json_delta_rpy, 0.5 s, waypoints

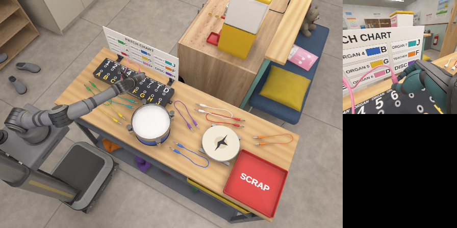R 622 -313 149, 54 51 -67, 68 -73 0, 3, tips 14 29 105, 13 50 106, 5 38 53. Base. Camera -11 -874 1259, 39 22 -89, 48 -88 0

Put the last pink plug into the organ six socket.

{"arm": {"position": {"x": 0.6, "y": 1.8, "z": -40.4}, "rotation": {"roll": 9.6, "pitch": -10.2, "yaw": -8.9}, "grip": 0.00, "thumb": {"thumb_x": 1.0, "thumb_y": 13.0, "thumb_z": -5.0}, "index": {"index_x": 2.0, "index_y": -13.2, "index_z": -4.0}, "middle": {"middle_x": 0.0, "middle_y": 0.1, "middle_z": 0.0}}, "base": {"forward": 0.1, "left": 0.1, "turn_left": 0.0}}
